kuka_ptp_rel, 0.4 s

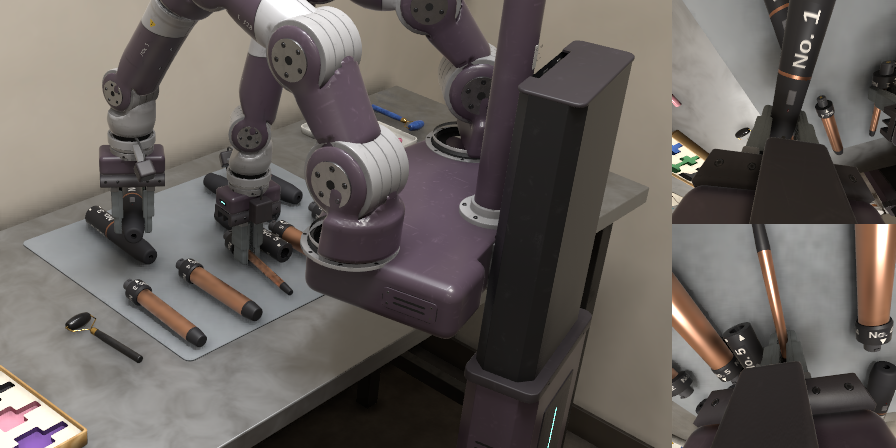R joints -32 35 30 103 0 12 -125, 345 -8 869, -1 -1 -100, 38 92 -1, 12. L joints -7 30 24 94 0 32 -43, 459 141 955, 0 0 -100, -76 -65 0, 34. Torso joints 764. Base. Camera -497 1322 1814, 40 -78 -49, -87 -49 7

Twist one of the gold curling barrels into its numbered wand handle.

R: PTP_REL {A1 -1.21, A2 1.25, A3 -0.96, A4 -2.00, A5 0.03, A6 1.71, A7 1.18}
R: GRIP(0.0)
L: GRIP(0.0)
